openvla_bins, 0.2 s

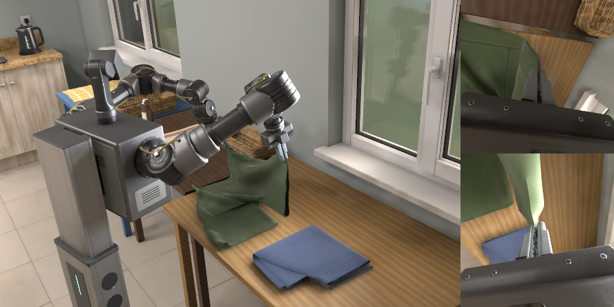R 191 11 1805, 28 81 51, 82 -48 32, 4. L -20 -35 2155, 42 71 57, 75 -62 22, 3. Base. Camera 1836, -8 -90 -43

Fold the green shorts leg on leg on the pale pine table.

128 118 149 129 121 125 0 118 122 143 127 122 125 0 120 128 120
